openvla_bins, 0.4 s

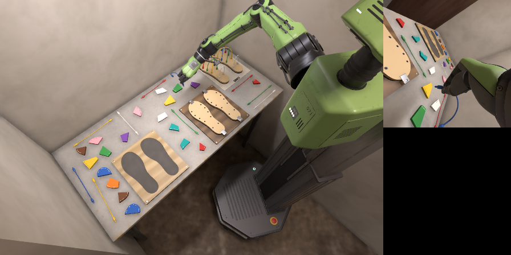R -47 -242 1239, -49 36 79, -49 64 -60, 0, tips 15 38 126, 16 54 126, 7 44 68, -10 41 60. Base. Camera 1105, 1 -49 -87

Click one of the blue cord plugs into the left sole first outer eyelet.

141 107 144 171 100 101 0 128 128 128 128 128 128 128 128 128 128 128 128 128 128 128
